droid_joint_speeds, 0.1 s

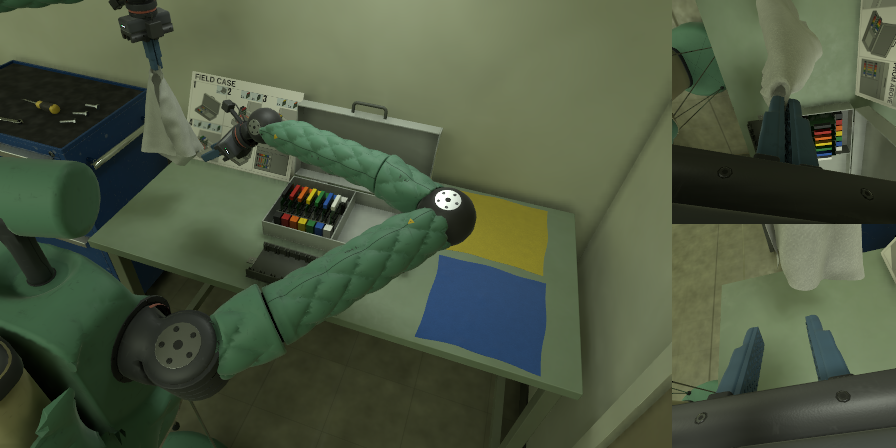R joints 107 45 -95 121 -55 38 154, 632 44 1115, -1 82 -57, 100 1 1, 39. L joints 149 38 -122 101 134 -93 118, 664 185 1325, 0 -1 -100, 93 -37 0, 2. Torso joints 563. Base. Camera -252 -603 1835, 70 22 -68, 33 -94 3

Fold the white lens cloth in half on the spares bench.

[0.00, 0.00, 0.00, 0.00, 0.00, 0.00, 0.00, 0.64, 0.00, 0.00, 0.00, 0.00, 0.00, 0.00, 0.00, 0.96, 0.000, 0.000, 0.000, 0.00]
